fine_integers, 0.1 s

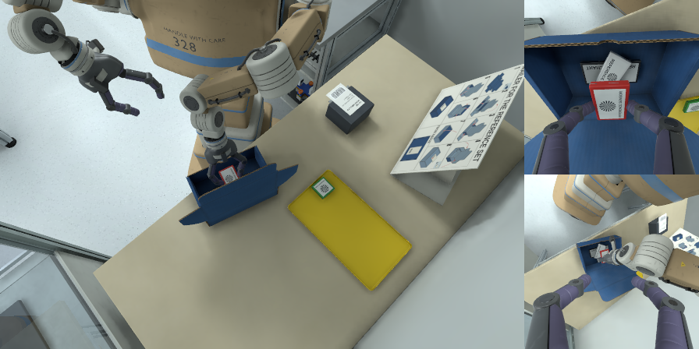R 377 -60 1229, -7 48 -87, -40 79 47, 60, tips 0 -39 146, 0 38 147. L 411 108 912, 30 22 -93, -58 81 0, 44, tips 0 30 145, 0 -31 146. Base. Camera 755 271 1860, -36 -7 -93, -16 99 -1
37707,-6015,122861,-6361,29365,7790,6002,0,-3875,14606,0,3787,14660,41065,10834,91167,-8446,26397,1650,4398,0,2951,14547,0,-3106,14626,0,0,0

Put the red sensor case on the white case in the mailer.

37706,-6014,122861,-6359,29354,7812,5995,0,-3917,14593,0,3861,14650,41054,10827,89815,-8451,26402,1656,2909,0,1247,14073,0,-588,13922,0,3,0
